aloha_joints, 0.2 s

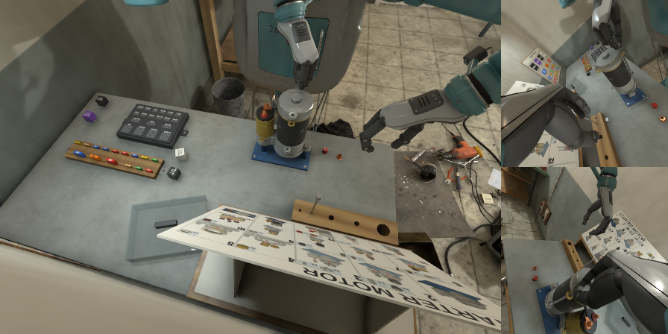R joints 112 11 -88 129 66 -83 89, 341 59 253, 1 1 -100, 85 53 1, 0, tips 15 35 124, 16 57 126, 6 44 66. L joints 105 60 -87 95 119 -71 -43, 496 249 262, 0 0 -100, -24 97 0, 36, tips 15 -21 124, 24 -72 125, 6 -72 125. Torso joints 290. Base. Camera 847 83 668, -49 -16 -85, -26 97 -4
[1.841, 1.050, -1.521, 1.654, 2.077, -1.242, -0.757, 0.38, 0.015, -0.021, 0.124, 0.024, -0.072, 0.125, 0.006, -0.072, 0.125, 1.956, 0.196, -1.528, 2.251, 1.155, -1.453, 1.557, 0.00, 0.015, 0.035, 0.124, 0.016, 0.057, 0.126, 0.006, 0.044, 0.066, 0.290, 0.000, 0.000, 0.000]

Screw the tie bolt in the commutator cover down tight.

[1.845, 1.052, -1.519, 1.657, 2.077, -1.245, -0.754, 0.38, 0.016, -0.021, 0.124, 0.023, -0.072, 0.125, 0.006, -0.072, 0.125, 2.032, 0.022, -1.551, 2.171, 1.251, -1.704, 2.012, 0.00, 0.017, 0.044, 0.121, 0.018, 0.045, 0.121, 0.006, 0.044, 0.063, 0.288, 0.000, 0.000, 0.000]
